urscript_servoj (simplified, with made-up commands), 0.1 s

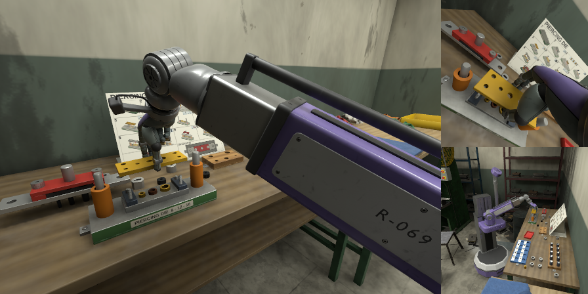R joints -68 113 78 -16 -78 24, 321 567 134, 2 2 -100, 74 67 3, 51, tips 14 14 123, 23 80 123, 6 80 123, -8 29 64, -17 31 57. Torso joints 471. Base. Camera -104 337 323, 93 14 -33, 15 -99 0
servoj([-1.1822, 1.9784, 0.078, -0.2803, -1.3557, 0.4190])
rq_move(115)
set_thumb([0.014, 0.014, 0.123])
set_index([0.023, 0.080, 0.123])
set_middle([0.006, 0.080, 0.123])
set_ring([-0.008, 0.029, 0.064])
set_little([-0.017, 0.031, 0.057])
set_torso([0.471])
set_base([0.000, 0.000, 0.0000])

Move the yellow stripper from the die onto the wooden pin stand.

servoj([-1.1822, 2.0261, 0.090, -0.2776, -1.4013, 0.4050])
rq_move(156)
set_thumb([0.020, 0.063, 0.101])
set_index([0.021, 0.051, 0.117])
set_middle([0.006, 0.054, 0.114])
set_ring([-0.008, 0.029, 0.063])
set_base([0.000, 0.000, 0.0003])
